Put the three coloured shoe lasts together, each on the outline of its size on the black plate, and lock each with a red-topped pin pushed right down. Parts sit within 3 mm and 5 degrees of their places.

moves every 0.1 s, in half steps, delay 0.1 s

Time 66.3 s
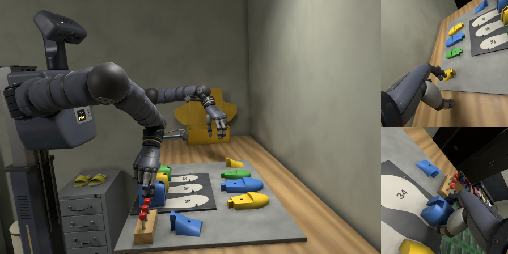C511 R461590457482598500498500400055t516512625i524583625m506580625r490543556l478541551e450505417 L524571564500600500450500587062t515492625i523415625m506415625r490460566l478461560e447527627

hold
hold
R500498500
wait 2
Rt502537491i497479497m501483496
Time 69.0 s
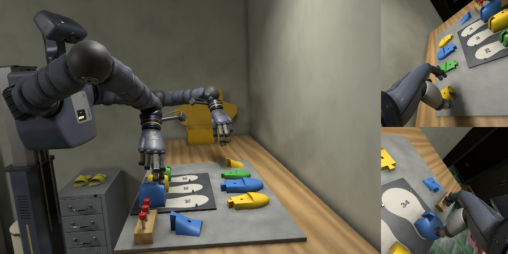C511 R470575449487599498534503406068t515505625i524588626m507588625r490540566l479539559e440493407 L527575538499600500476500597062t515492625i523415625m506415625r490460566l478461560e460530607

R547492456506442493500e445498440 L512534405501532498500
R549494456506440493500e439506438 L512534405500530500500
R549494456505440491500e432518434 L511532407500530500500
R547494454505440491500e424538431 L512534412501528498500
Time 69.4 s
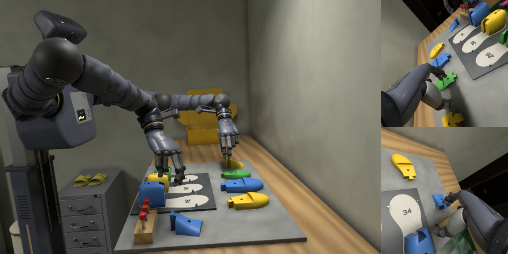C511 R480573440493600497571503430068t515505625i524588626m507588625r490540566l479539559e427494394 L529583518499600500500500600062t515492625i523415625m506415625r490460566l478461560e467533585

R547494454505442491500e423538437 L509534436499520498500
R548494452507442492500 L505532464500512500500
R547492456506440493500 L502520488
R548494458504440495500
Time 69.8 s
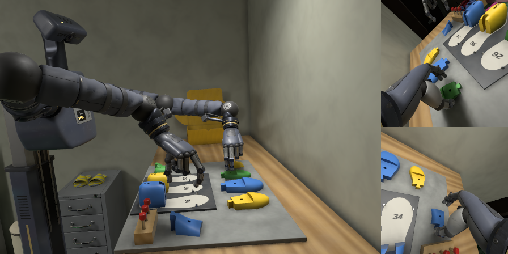C511 R491572429498600500595501468068t515505625i524588626m507588625r490540566l479539559e412501383 L530589508499600500511500599062t515492625i523415625m506415625r490460566l478461560e469534569

R549496456502440499500e466522481
R549496454502442501500
R549494454501444498500
R546494457501446498500
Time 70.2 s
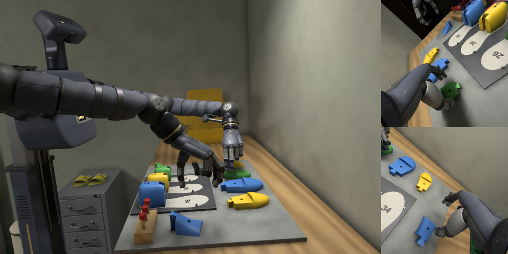C511 R501571419499600500599501511068t515505625i524588626m507588625r490540566l479539559e408504381 L530589508500600500511500599062t515492625i523415625m506415625r490460566l478461560e469534570

R545494461501448498500
R545492461499448498500e530524511
R546494459498446499500e539540516
R546496457500442500500e557544525 L500500500
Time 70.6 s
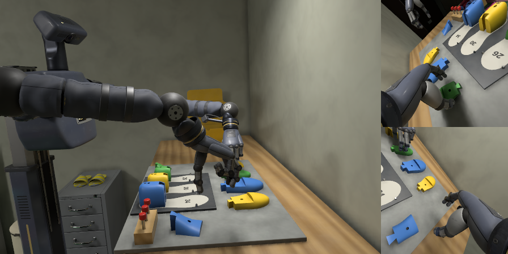C511 R511569410499600500588501547068t515505625i524588626m507588625r490540566l479539559e414509384 L530589508500600500510500599062t515492625i523415625m506415625r490460566l478461560e469535570

R546496459500442500500
R540496464501450498500
R536494469501458498500
R531498472498464499500
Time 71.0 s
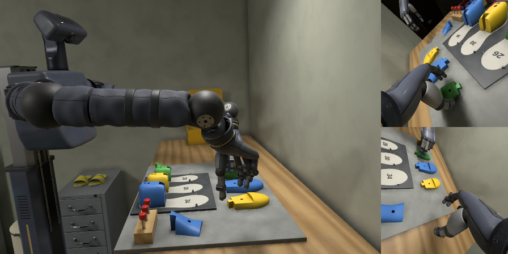C511 R520568403500600501564499577068t515505625i524588626m507588625r490540566l479539559e430515393 L530589508500600500510500599062t515492625i523415625m506415625r490460566l478461560e469534570

R524510476498472499500
R518516482498478499500
R507512490498488499500
hold
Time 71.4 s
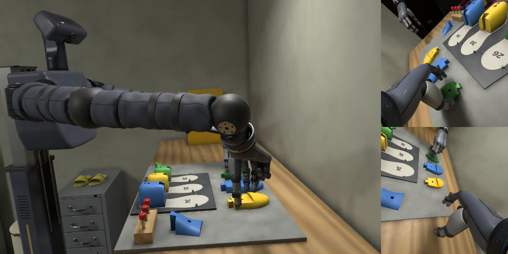C511 R524571400500600501550500587068t515505625i524588626m507588625r490540566l479539559e443518407 L531589508500600500510500599062t515492625i523415625m506415625r490460566l478461560e469534570

hold
R499498496
hold
R502500501
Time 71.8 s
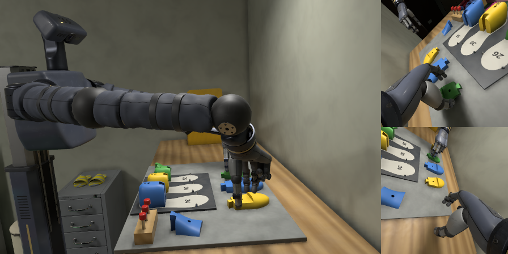C511 R524571399500600500550500586068t515505625i524588626m507588625r490540566l479539559e443518407 L530589508500600500511500599062t515492625i523415625m506415625r490460566l478461560e469534570

hold
hold
L500518500
L500538500
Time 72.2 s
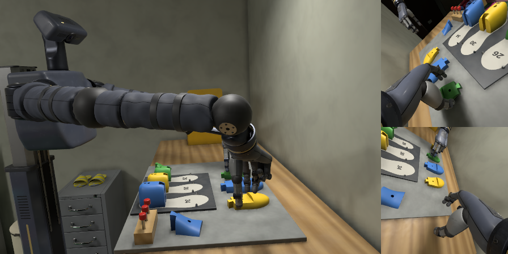C511 R524571399500600500550500586068t515505625i524588626m507588625r490540566l479539559e443518407 L530591508500600500511500599062t515492625i523415625m506415625r490460566l478461560e468535569

L500544500
L500534500
L500518500
L499506502
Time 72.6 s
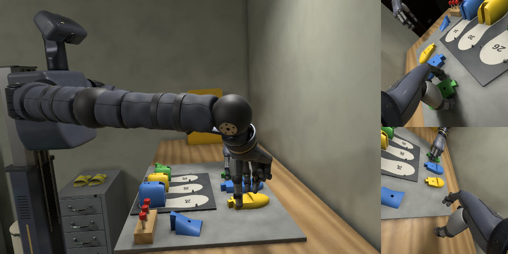C511 R524571399500600500550500586068t515505625i524588626m507588625r490540566l479539559e443518407 L531598508500600500511500599062t515492625i523415625m506415625r490460566l478461560e468538566

hold
Lt500496500i501504500m500504500
Lt500489500i501512500m500512500
Lt500489500i500512500m500512500
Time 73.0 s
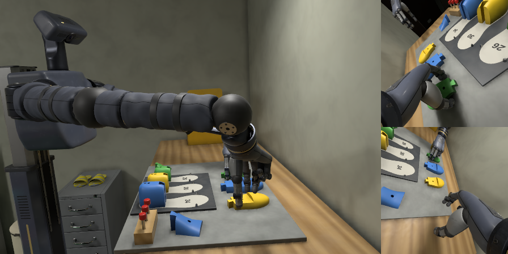C511 R524571399500600500550500586068t515505625i524588626m507588625r490540566l479539559e443518407 L531598508500600500511500599054t515488625i524419626m506419626r490460566l478461560e467538566

Lt500489500i500512500m500512500
Lt500502500i500513500m500499500
Lt500494499i500503499m500504498l500500499
Lt502479496i498507498m500509497r500500497l501499498
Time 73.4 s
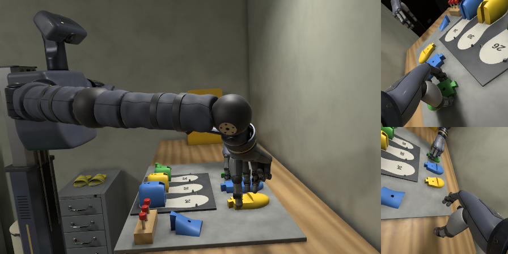C511 R524571399500600500550500586068t515505625i524588626m507588625r490540566l479539559e443518407 L530598508500600500511500599044t515487625i525430626m506425626r490460566l478461560e468538566

Lt504463490i498511496m500516495l501500497
Lt504463489i498515496m500517495r500500497l501499497
Lt503463488i498518495m499519494r500500497
Li498519495m499520494r500500497l501500498
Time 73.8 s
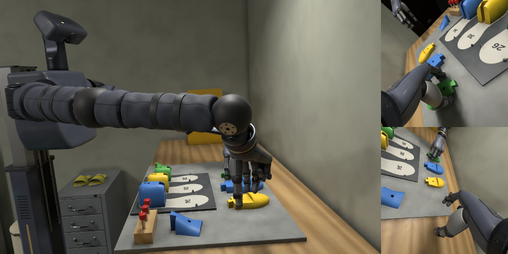C511 R524571399500600500550500586068t515505625i524588626m507588625r490540566l479539559e443518407 L531598508500600500510500599041t516482624i524428625m507425625r490460562l479460556e467538566

Lr500500497l500500498
Lr500500497l500500498
L500496500
L498478499r500499497l500499498
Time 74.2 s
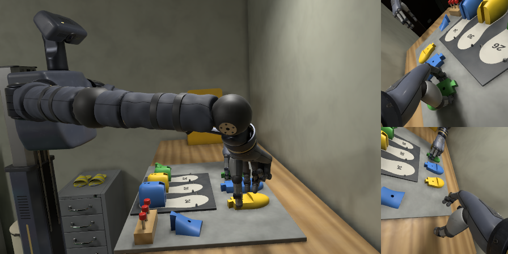C511 R524571399500600500550500586068t515505625i524588626m507588625r490540566l479539559e443518407 L531598508500600500510500599041t516482624i524428625m506426626r490460559l479460554e468538567

L496456499
L475448499499498498500e504486562
L452448498m499520493r499499499l500499498
L429456500500496500500
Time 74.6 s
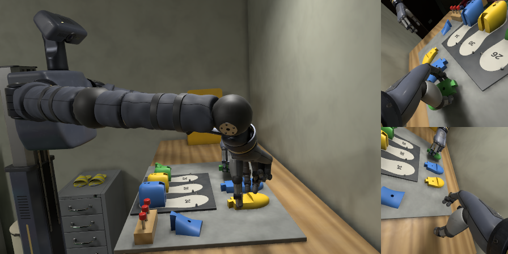C511 R524571399500600500550500586068t515505625i524588626m507588625r490540566l479539559e443517407 L525588508501600500510500600041t516482624i524428625m506425626r490459557l478459552e468535578

L411466498500494500500
L399472497498494499500r500499499
L397472494498496499500
L397474494500496500500e483486557
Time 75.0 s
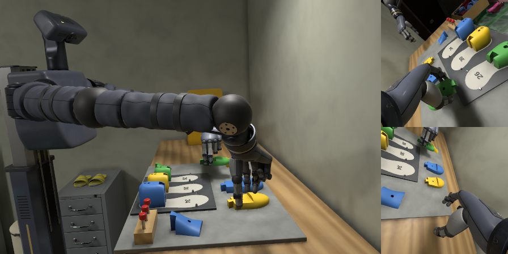C511 R524571399500600500550500586068t515505625i524588626m507588625r490540566l479539559e444518407 L505581508502600500505500600041t516482624i524428625m506425626r490458556l478459551e463536597

L399474495500494500500
L401474495500494500500
L405478497500496500500
L430496498500496500500
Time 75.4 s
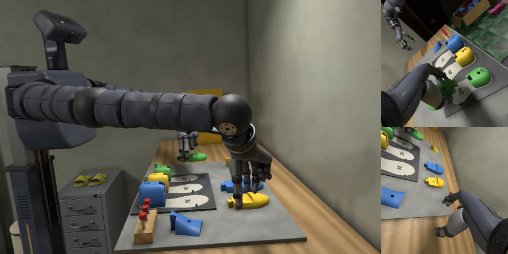C511 R524571399500600500550500586068t515505625i524588626m507588625r490540566l479539559e443518407 L484576507503600500501500600041t516482624i524428625m506425626r490458556l478459551e460533606

L463524497
L488530498
hold
L500502500
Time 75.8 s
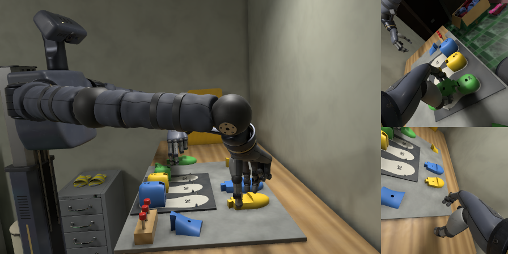C511 R524571399500600500550500586068t515505625i524588626m507588625r490540566l479539559e443517407 L479581507502600500500500600041t516482624i524428625m506425626r490458556l478459551e459535607

hold
hold
L500502500498502499500
L499506498
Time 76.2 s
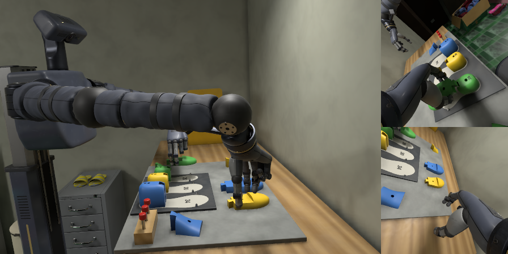C511 R524571399500600500550500586068t515505625i524588626m507588625r490540566l479539559e443517407 L479581507502600499501501600041t516482624i524428625m506425626r490458556l478459551e459535608

L499508498499500498500
L498510499
L498510501
L500510500
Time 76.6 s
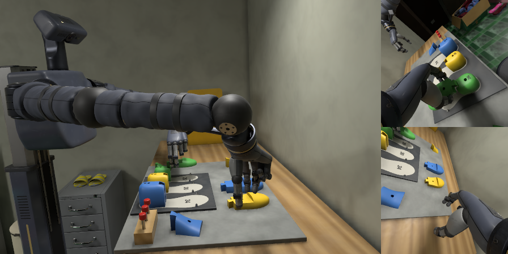C511 R524571399500600500550500586068t515505625i524588626m507588625r490540566l479539559e443517407 L479583507503600499501501600041t516482624i524428625m506425626r490458556l478459551e458537608

L500512500
L500512500
L500510500
L500510500
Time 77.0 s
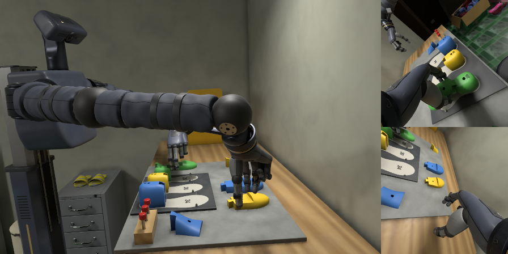C511 R524571399500600500550500586068t515505625i524588626m507588625r490540566l479539559e443517407 L479585507503600499501501600041t516482624i524428625m506425626r490458556l478459551e458538608

L500510500
L500510500
L498510499
L498510499
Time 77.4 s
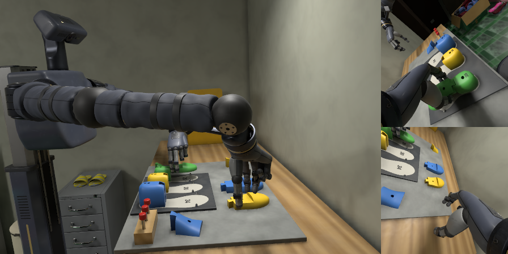C511 R524571399500600500550500586068t515505625i524588626m507588625r490540566l479539559e443517407 L479588507503600499501501600041t516482624i524428625m506425626r490458556l478459551e458539607

L500510500
L500510500
L500510500
L498510499
